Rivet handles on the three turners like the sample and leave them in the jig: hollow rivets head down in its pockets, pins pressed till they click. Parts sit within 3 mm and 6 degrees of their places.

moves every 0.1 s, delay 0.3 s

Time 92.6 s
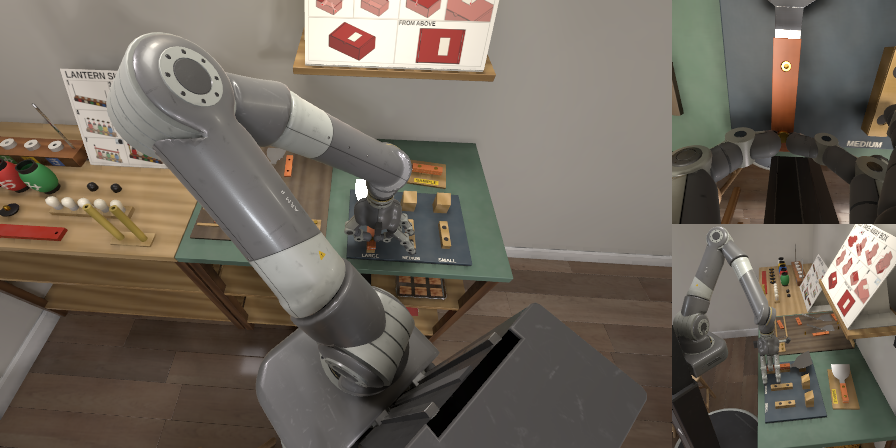C555 R525680361500600500600500493004t500485657i530606670m500512660r470606670e457549324 E460556

R500501500t500497500m500502500
R500500500t500496500m500504500
R500495500500500498500
R499491501500501497500i500505496r500505496
R499493500i500511492r500511492
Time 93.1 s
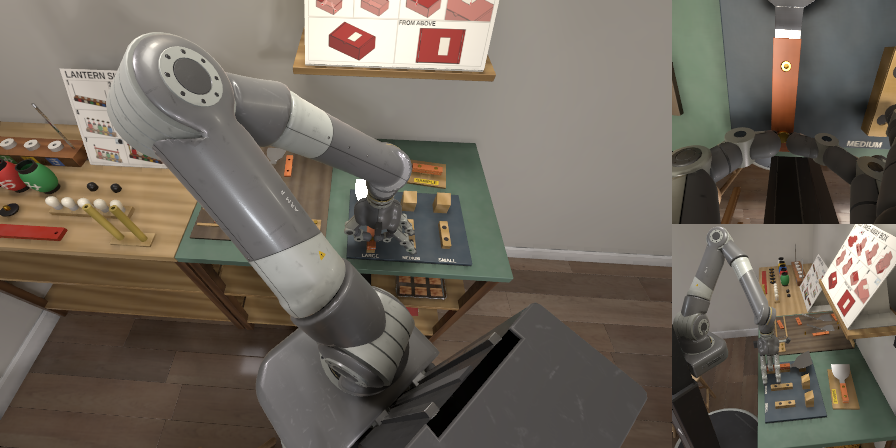C555 R525679361500600500600500493008t500483657i530608670m500514660r470608670e457549324 E460556

R500498501500500499500i500513490m500501500r500513490
Rt500500501i500511492r500511491
Ri500507494r500507494
Rt500504501i500504496m500496501r500505496
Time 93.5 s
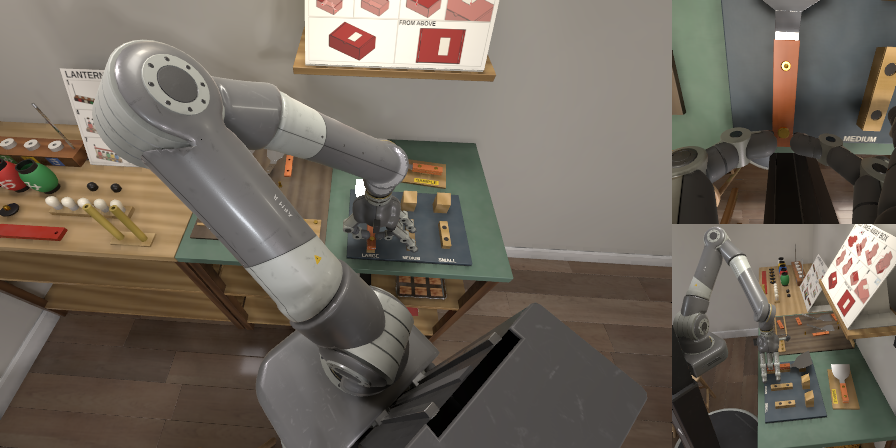C555 R525677361503600500600497492012t500481657i530615665m500516660r470614665e454549321 E460556

Rt500505500m500495500
Rt500505500m500495500
Rt500504500m500495500
Rt500504500m500495500
